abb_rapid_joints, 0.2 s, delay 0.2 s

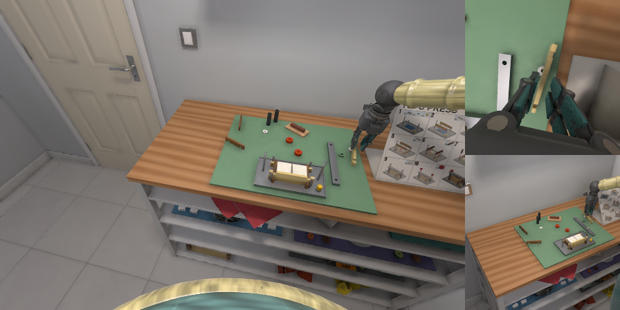R joints 126 51 32 91 -70 -58 -137, 801 -481 78, 10 -1 -99, -32 -95 -3, 24. Torso joints 648. Base. Camera 132 3 640, 71 3 -70, 5 -100 0
MoveAbsJ [126.3,51.3,31.7,91.2,-69.5,-57.9,-137.0], vmax, fine, tool0;
g_MoveTo 24.0;
Set_torso [648.3];
Set_base [0.0,0.0,0.0];

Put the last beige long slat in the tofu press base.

MoveAbsJ [126.0,51.4,31.7,91.1,-69.4,-57.6,-137.2], vmax, fine, tool0;
Set_base [-0.1,0.0,0.0];
